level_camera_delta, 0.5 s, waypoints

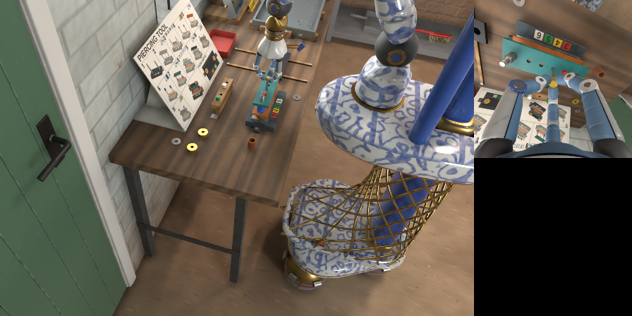R 143 822 1077, -2 100 -1, -45 -2 -90, 9, tips 0 -11 146, 11 7 146, -12 7 146. Base. Camera 1745, 4 75 66, 100 -5 0

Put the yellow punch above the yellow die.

R500512500500500500491t500510495i487492493m512492493 B500500500
